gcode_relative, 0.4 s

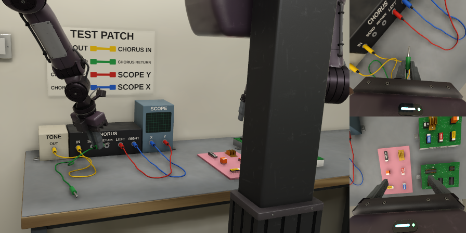R 371 -259 182, 24 0 -97, 0 -100 0, 110. L 444 291 95, 22 -31 -92, -82 -57 0, 12. Base. Camera -706 473 440, 91 -36 -21, -36 -93 4

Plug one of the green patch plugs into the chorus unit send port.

T2 G91 G1 X43.3 Y-5.4 Z-4.6 A0.1 B0.1 C30.2 S0.5
